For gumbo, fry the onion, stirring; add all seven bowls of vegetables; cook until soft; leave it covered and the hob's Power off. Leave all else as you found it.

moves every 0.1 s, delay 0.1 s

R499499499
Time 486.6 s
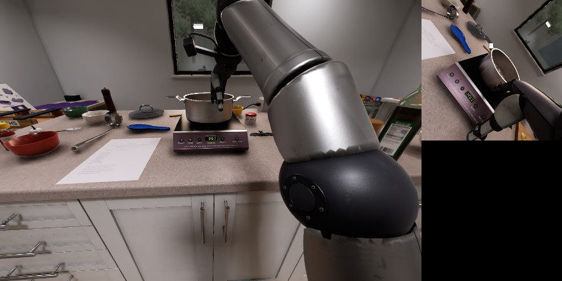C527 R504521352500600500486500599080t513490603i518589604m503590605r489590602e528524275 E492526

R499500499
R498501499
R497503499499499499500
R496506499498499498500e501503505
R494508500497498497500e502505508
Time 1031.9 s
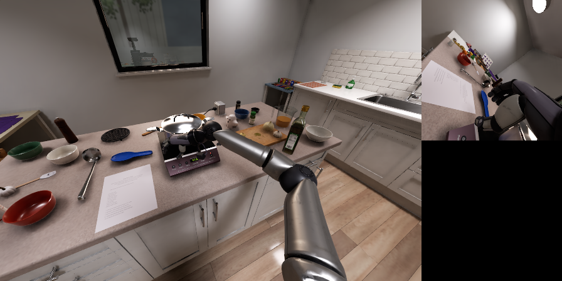C536 R460594358457590506411457513043t513511604i518568605m503568605r489568602e560580314 E476535

hold
hold
hold
hold
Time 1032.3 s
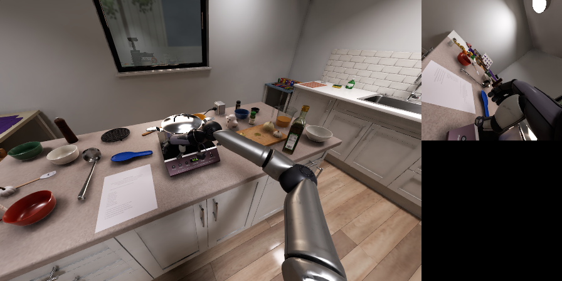C536 R460594358457590506411457513043t513511604i518568605m503568605r489568602e560580314 E476535

hold
hold
hold
hold
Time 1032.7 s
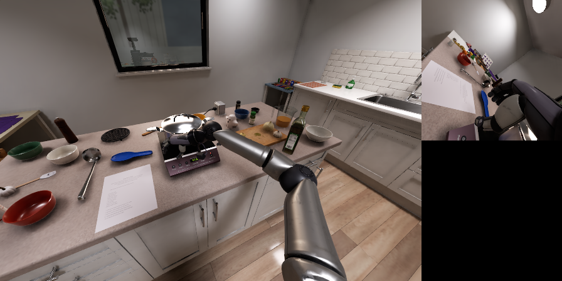C536 R460594358457590506411457513043t513511604i518568605m503568605r489568602e560580314 E476535

hold
hold
hold
hold
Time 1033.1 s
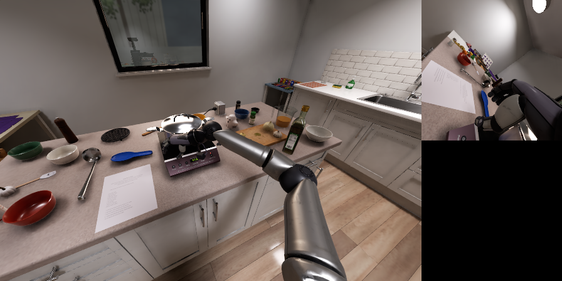C536 R460594358457590506411456513043t513511604i518568605m503568605r489568602e560580314 E476535

hold
hold
hold
hold
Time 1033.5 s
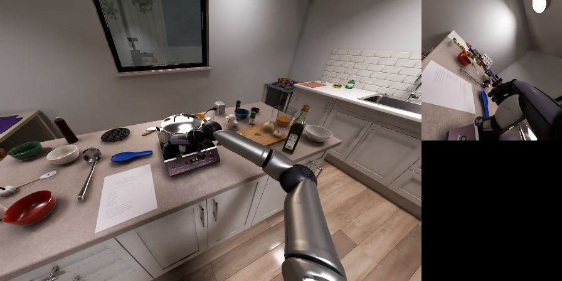C536 R460594358457590506411457513043t513511604i518568605m503568605r489568602e560580314 E476535

hold
hold
hold
hold
hold
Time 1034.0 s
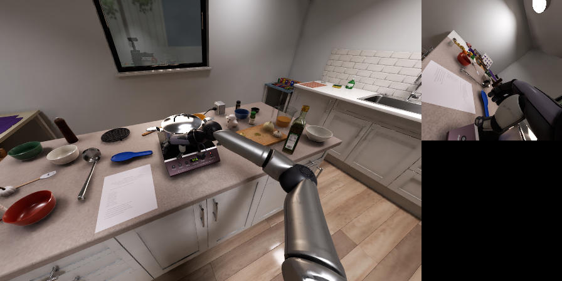C536 R460594358457590506411457513043t513511604i518568605m503568605r489568602e560580314 E476535

hold
hold
hold
hold
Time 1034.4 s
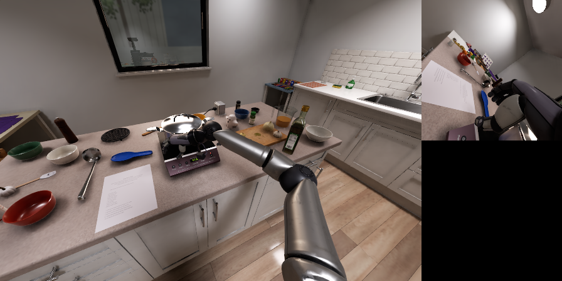C536 R460594358457590506411457513043t513511604i518568605m503568605r489568602e560580314 E476535

hold
hold
hold
hold
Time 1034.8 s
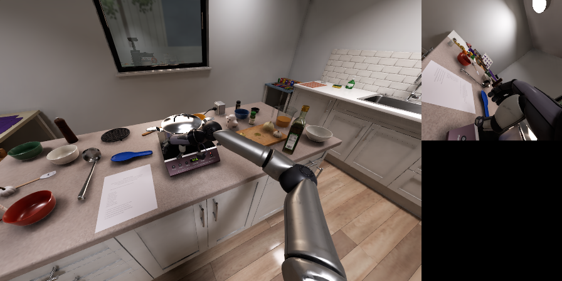C536 R460594358457590506411457513043t513511604i518568605m503568605r489568602e560580314 E476535

hold
hold
hold
hold
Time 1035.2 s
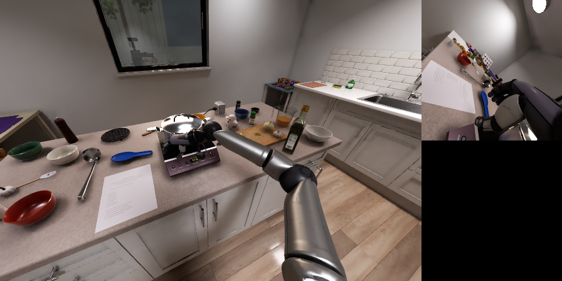C536 R460594358457590506411457513043t513511604i518568605m503568605r489568602e560580314 E476535

hold
hold
hold
hold
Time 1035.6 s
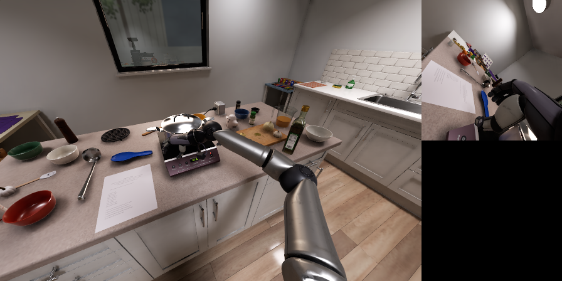C536 R460594358457590506411457513043t513511604i518568605m503568605r489568602e560580314 E476535

hold
hold
hold
hold
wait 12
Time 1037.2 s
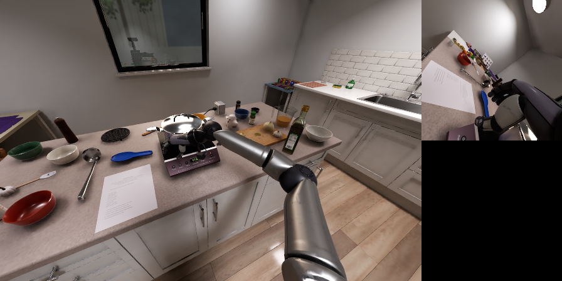C536 R460594358457590506411456513043t513511604i518568605m503568605r489568602e560580314 E476535

hold
hold
hold
hold
hold
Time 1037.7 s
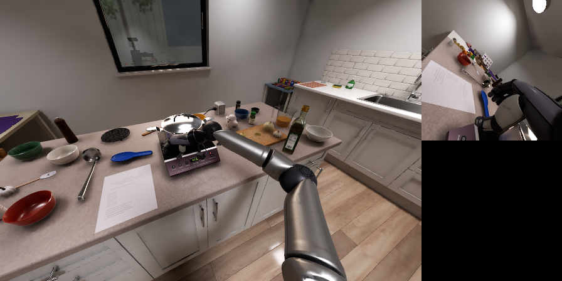C536 R460594358457590506411457513043t513511604i518568605m503568605r489568602e560580314 E476535

hold
hold
hold
hold
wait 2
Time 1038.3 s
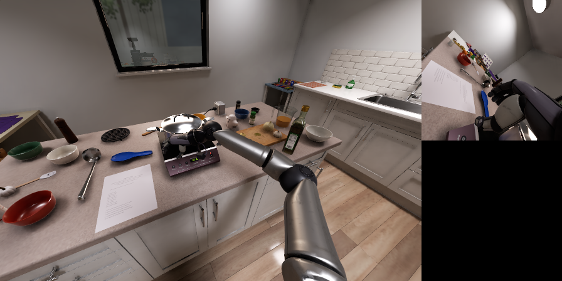C536 R460594358457590506411456513043t513511604i518568605m503568605r489568602e560580314 E476535

hold
hold
hold
hold
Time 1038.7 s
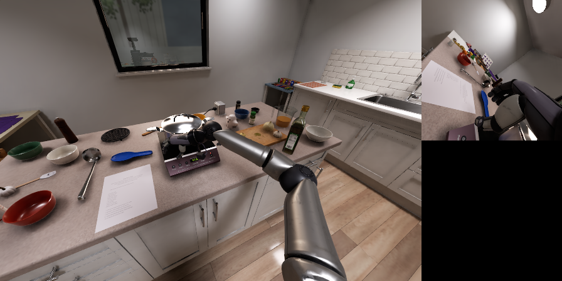C536 R460594358457590506411457513043t513511604i518568605m503568605r489568602e560580314 E476535

hold
hold
hold
hold
